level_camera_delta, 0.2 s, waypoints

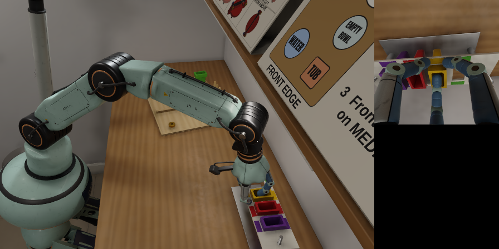R 176 643 513, 16 99 1, 46 -9 88, 27, tips 0 -21 147, 18 10 146, -20 12 147. Base. Camera 756, 0 62 79, 100 0 0

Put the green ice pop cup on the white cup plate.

R500499500500500500499t500500500i500500500m500500500 B500500500
